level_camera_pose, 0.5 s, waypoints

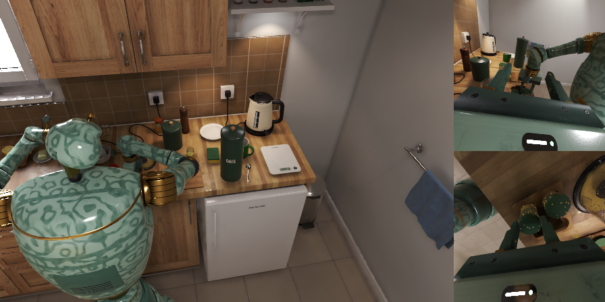R -407 1137 1073, 3 100 0, 5 0 100, 43. L -611 915 1101, 100 -1 3, 3 0 -100, 70. Base. Camera 1215, 2 67 74, 100 -2 0
R398784518503600500505500600043 L347729525600499503503500400070 B500500500

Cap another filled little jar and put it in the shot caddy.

R398784518503600500505500600033 L347729526600499503503499400070
